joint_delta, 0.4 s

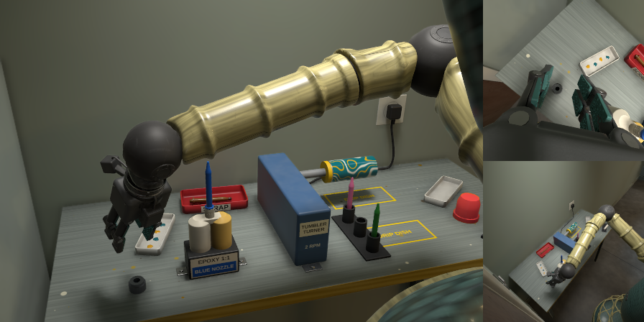R joints 115 18 77 111 79 70 -99, 700 153 131, 49 13 -86, 27 -96 1, 47. Torso joints 492. Camera -46 263 613, 83 -37 -43, -41 -91 -1

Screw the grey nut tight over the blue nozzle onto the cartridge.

R464493468514441477538500
